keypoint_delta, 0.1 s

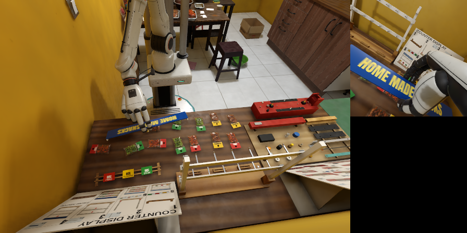R -132 626 435, 19 93 -31, 18 -34 -92, 55, tips 21 23 177, 34 99 178, 9 100 178, -14 60 80, -31 59 73. Base. Camera 743, 1 79 61, 100 -1 0

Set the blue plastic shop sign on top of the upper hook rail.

R527480483520489459516484492t501513498i499492499m500493498r500502498l500501499 B500500500
